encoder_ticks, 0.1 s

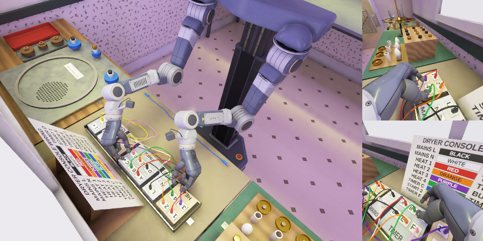R joints -11 50 13 51 28 -68 -7, 672 -13 118, -12 54 -83, 97 24 2, 11, tips 15 29 125, 15 65 126, 6 44 74, -10 40 66, -21 39 59. L joints -10 29 -8 82 -41 -89 112, 604 212 106, 58 -2 -81, -2 -100 1, 12, tips 15 -29 124, 15 -69 126, 6 -43 74, -10 -40 66, -22 -40 59. Torso joints 574. Base. Camera 883 437 920, -47 -41 -78, -71 70 7
1925,2621,2199,2625,2369,1274,1972,11,15,29,125,15,65,126,6,44,74,-10,40,66,-21,39,59,1931,2379,1961,2982,1579,1035,3317,12,15,-29,124,15,-69,126,6,-43,74,-10,-40,66,-22,-40,59,574,0,0,2048

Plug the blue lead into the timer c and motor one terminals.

1929,2586,2184,2742,2337,1207,2007,11,15,29,124,15,65,125,6,44,75,-10,40,66,-21,39,59,1938,2384,1964,3034,1602,991,3229,11,15,-29,124,15,-65,125,6,-43,75,-10,-40,66,-21,-39,60,574,0,0,2048
